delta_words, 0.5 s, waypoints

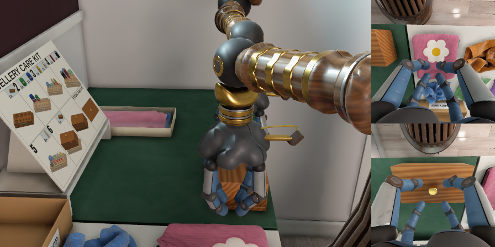R 138 523 945, -1 100 -1, -77 -1 -64, 75, tips 0 -48 179, 47 0 179, 0 46 178, -47 0 179. L 86 488 649, 0 100 1, 67 0 -74, 27, tips 0 24 179, 24 0 179, 0 -23 179, -23 -1 179. Base. Camera 652, 0 44 90, 100 1 0

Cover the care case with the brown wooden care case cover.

R right 4 up 58 away 51 ccw 1 open 1t500500500i500500500m500501500r500500500 L tipaway 0 open 1t500499500i500500500m500499500r500500500 B500500500
